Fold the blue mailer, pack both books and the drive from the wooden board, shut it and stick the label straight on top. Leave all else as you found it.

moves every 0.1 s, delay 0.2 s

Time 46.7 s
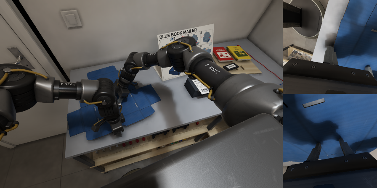C554 R460669363456588480542500409060e539577352 L471667313504600493458508591000e416568305

R498502502500500500500 L501507499500500500500
hold
hold
hold
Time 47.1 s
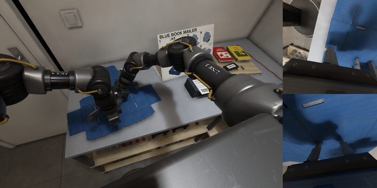C554 R460669363456588480542500409060e539577352 L468658319504600493458508590000e415562305

hold
R501504498500500499500 L502506491
R502507498500501498500 L505513485501501501500
R502510497 L504520487
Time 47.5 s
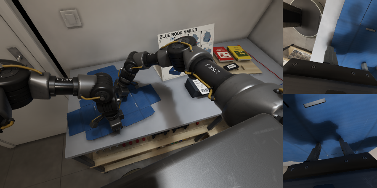C554 R460669363456588480542500409060e539576351 L470662315504600493458508591000e416565304

R502512497 L501521496
L498515504
L496505508
R502512497500500499500 L496494508
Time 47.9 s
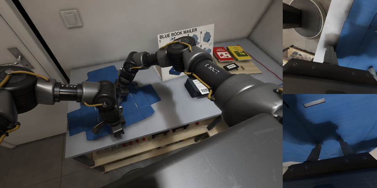C554 R460669363457588481541500409060e538577351 L471668311503600493459507591000e417570304

L496486507e498485502
L496479509
L494476513
L492475518
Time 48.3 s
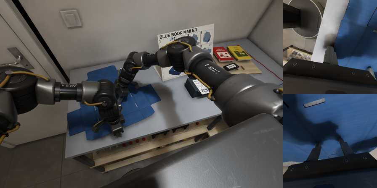C554 R460669363457588481541500409060e539577351 L470667313503600493459507591000e417569304

L490476523
L487479528
L485484533
L484492536502500498500
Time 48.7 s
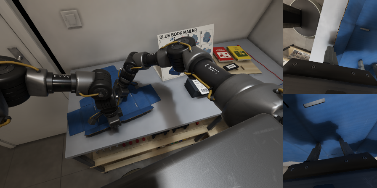C554 R460669364457588481541500409060e539577351 L468659317503600493459508591000e415562305

L483501536503500496500
L484510534503500495500
L486517530503500496500
L489522524503500496500
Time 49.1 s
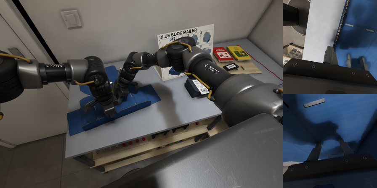C554 R460669364456588481541501409060e538577352 L463653328505600494459508591000e412558305

L492525517502500497500
L494524512501500498500e502514499
L496520508e504510499
L499509501e501503500
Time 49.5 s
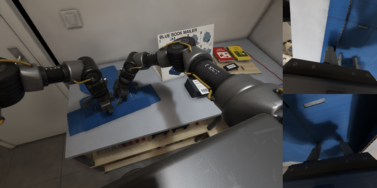C554 R460669363457588481541500409060e539577351 L458660339511599497460507591000e411563304

L500496495500499501500
L495479490504499500500
L488465486508499498500
L482466472508499496500
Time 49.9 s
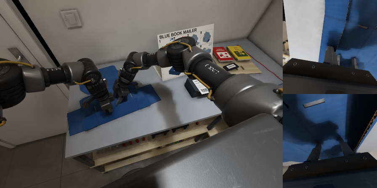C554 R460669364457588481541501409059e539577352 L458661341512599498460506591000e411562304

L483478455505500495500e449486477
L486490444502500495500e453495475
L488494443502500495500e457500474
L488503447501500494500e460508473
